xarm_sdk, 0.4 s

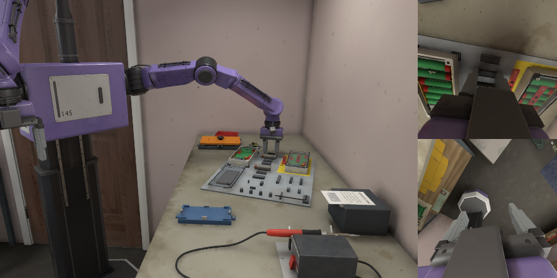R 415 -280 229, 0 0 -100, 0 -100 0, 94. L 458 671 18, 0 0 -100, 92 39 0, 40. Base. Camera 1125 -410 439, -67 69 -27, 72 70 -1
right.set_servo_cartesian([415.1, -280.0, 229.1, 180.0, 0.0, 0.0])
right.set_gripper_position(850)
left.set_servo_cartesian([458.0, 670.7, 18.2, 180.0, -0.2, 113.0])
left.set_gripper_position(361)
base.move(0.0, 0.0, 0.0)

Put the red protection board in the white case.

left.set_servo_cartesian([444.4, 657.8, 17.8, 180.3, -0.1, 114.6])
left.set_gripper_position(2)
